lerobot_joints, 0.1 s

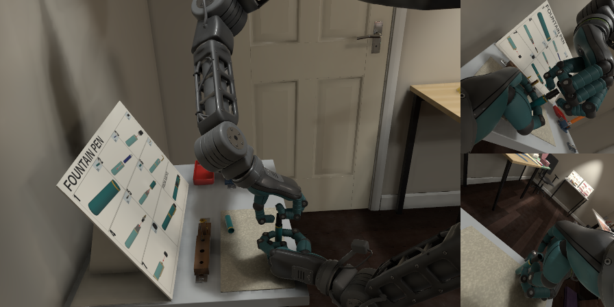R joints 59 8 -118 83 101 -68 -115, 212 4 80, -5 2 -100, -99 -13 5, 13, tips 17 27 107, 18 67 108, 6 44 74, -10 40 66. L joints -19 12 -40 58 -3 54 89, 220 -11 45, 16 -99 0, -99 -16 1, 3, tips 17 -33 107, 19 -58 107, 6 -45 63, -10 -43 56. Torso joints 576. Base. Camera 309 643 559, 0 -90 -44, -100 3 -6
{"right_j1.pos": 59.0, "right_j2.pos": 7.8, "right_j3.pos": -117.9, "right_j4.pos": 83.4, "right_j5.pos": 101.4, "right_j6.pos": -68.1, "right_j7.pos": -115.3, "right_grip.pos": 14, "right_thumb_x.pos": 17.3, "right_thumb_y.pos": 27.1, "right_thumb_z.pos": 106.8, "right_index_x.pos": 17.7, "right_index_y.pos": 66.8, "right_index_z.pos": 107.5, "right_middle_x.pos": 6.4, "right_middle_y.pos": 43.6, "right_middle_z.pos": 74.3, "right_ring_x.pos": -9.9, "right_ring_y.pos": 40.1, "right_ring_z.pos": 65.9, "left_j1.pos": -18.5, "left_j2.pos": 11.8, "left_j3.pos": -40.0, "left_j4.pos": 57.6, "left_j5.pos": -2.7, "left_j6.pos": 53.8, "left_j7.pos": 88.9, "left_grip.pos": 3, "left_thumb_x.pos": 17.4, "left_thumb_y.pos": -33.2, "left_thumb_z.pos": 106.6, "left_index_x.pos": 18.7, "left_index_y.pos": -57.8, "left_index_z.pos": 107.5, "left_middle_x.pos": 6.3, "left_middle_y.pos": -44.6, "left_middle_z.pos": 62.6, "left_ring_x.pos": -10.0, "left_ring_y.pos": -43.3, "left_ring_z.pos": 56.0, "t1.pos": 575.6, "forward.pos": 0.0, "left.pos": 0.0, "turn_left.pos": 0.0}

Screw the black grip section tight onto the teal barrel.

{"right_j1.pos": 59.2, "right_j2.pos": 6.9, "right_j3.pos": -118.2, "right_j4.pos": 82.8, "right_j5.pos": 100.9, "right_j6.pos": -69.3, "right_j7.pos": -116.0, "right_grip.pos": 14, "right_thumb_x.pos": 17.1, "right_thumb_y.pos": 26.8, "right_thumb_z.pos": 107.0, "right_index_x.pos": 17.3, "right_index_y.pos": 67.4, "right_index_z.pos": 107.4, "right_middle_x.pos": 5.7, "right_middle_y.pos": 43.2, "right_middle_z.pos": 74.2, "right_ring_x.pos": -9.9, "right_ring_y.pos": 40.2, "right_ring_z.pos": 65.1, "left_j1.pos": -18.4, "left_j2.pos": 11.8, "left_j3.pos": -40.0, "left_j4.pos": 57.4, "left_j5.pos": -2.7, "left_j6.pos": 53.9, "left_j7.pos": 89.0, "left_grip.pos": 0, "left_thumb_x.pos": 17.1, "left_thumb_y.pos": -38.7, "left_thumb_z.pos": 104.0, "left_index_x.pos": 19.3, "left_index_y.pos": -53.4, "left_index_z.pos": 105.9, "left_middle_x.pos": 6.3, "left_middle_y.pos": -44.7, "left_middle_z.pos": 62.6, "left_ring_x.pos": -10.0, "left_ring_y.pos": -43.4, "left_ring_z.pos": 56.0, "t1.pos": 575.5, "forward.pos": 0.0, "left.pos": 0.1, "turn_left.pos": 0.0}
